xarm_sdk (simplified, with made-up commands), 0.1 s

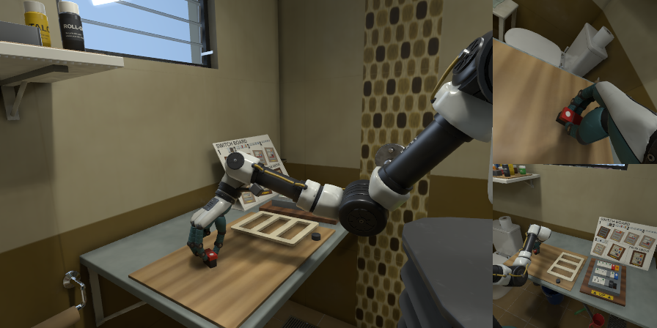R 553 -279 42, 3 4 -100, 65 76 5, 18, tips 15 31 124, 24 64 125, 6 64 125, -10 41 57, -21 41 52. Base. Camera 260 349 393, 28 -94 -18, -96 -28 -4
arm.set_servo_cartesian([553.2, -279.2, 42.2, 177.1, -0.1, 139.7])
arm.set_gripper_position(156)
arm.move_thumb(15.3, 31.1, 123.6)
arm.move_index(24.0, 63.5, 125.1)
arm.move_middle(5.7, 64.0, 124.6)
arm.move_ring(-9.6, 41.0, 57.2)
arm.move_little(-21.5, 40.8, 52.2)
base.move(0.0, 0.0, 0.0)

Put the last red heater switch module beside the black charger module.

arm.set_servo_cartesian([553.0, -278.5, 48.3, 177.1, -0.2, 139.7])
arm.set_gripper_position(26)
arm.move_thumb(17.0, 48.7, 117.7)
arm.move_index(22.5, 53.2, 122.1)
arm.move_middle(5.4, 55.2, 121.3)
arm.move_ring(-10.6, 41.9, 56.4)
arm.move_little(-21.2, 40.8, 52.1)
base.move(0.1, 0.1, 0.0)
